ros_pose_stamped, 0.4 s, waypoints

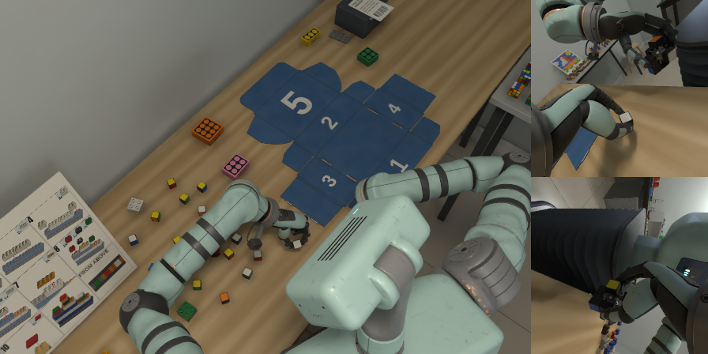R 260 -99 88, 10 70 -71, -99 14 0, 49, tips 13 8 104, 20 70 105, 8 70 105. L 392 -74 58, -23 -4 -97, 22 97 -9, 7, tips 13 -24 104, 13 -50 106, 6 -37 55. Base. Camera -49 247 1185, 47 -26 -84, -49 -87 -1
right_pose: {position: {x: 0.2604, y: -0.0991, z: 0.0883}, orientation: {x: -0.607, y: 0.696, z: 0.252, w: 0.289}}
right_gripper: {position: 0.0494}
right_thumb: {thumb_x: 0.0131, thumb_y: 0.0081, thumb_z: 0.1044}
right_index: {index_x: 0.0203, index_y: 0.0700, index_z: 0.1053}
right_middle: {middle_x: 0.0081, middle_y: 0.0700, middle_z: 0.1054}
left_pose: {position: {x: 0.3923, y: -0.0739, z: 0.0581}, orientation: {x: -0.116, y: -0.986, z: 0.032, w: 0.113}}
left_gripper: {position: 0.0069}
left_thumb: {thumb_x: 0.0128, thumb_y: -0.0241, thumb_z: 0.1043}
left_index: {index_x: 0.0132, index_y: -0.0500, index_z: 0.1057}
left_middle: {middle_x: 0.0055, middle_y: -0.0370, middle_z: 0.0553}
base: {forward: 0.0000, left: 0.0000, turn_left: 0.000}

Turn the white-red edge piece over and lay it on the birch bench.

right_pose: {position: {x: 0.2604, y: -0.0989, z: 0.0884}, orientation: {x: -0.607, y: 0.696, z: 0.252, w: 0.288}}
right_gripper: {position: 0.0346}
right_thumb: {thumb_x: 0.0179, thumb_y: 0.0539, thumb_z: 0.0875}
right_index: {index_x: 0.0186, index_y: 0.0478, index_z: 0.1013}
right_middle: {middle_x: 0.0042, middle_y: 0.0449, middle_z: 0.0973}
left_pose: {position: {x: 0.3729, y: -0.0534, z: 0.0600}, orientation: {x: -0.311, y: -0.950, z: 0.041, w: 0.007}}
left_gripper: {position: 0.0000}
left_thumb: {thumb_x: 0.0143, thumb_y: -0.0363, thumb_z: 0.1007}
left_index: {index_x: 0.0151, index_y: -0.0380, index_z: 0.1017}
left_middle: {middle_x: 0.0055, middle_y: -0.0381, middle_z: 0.0525}
base: {forward: 0.0000, left: -0.0001, turn_left: 0.000}
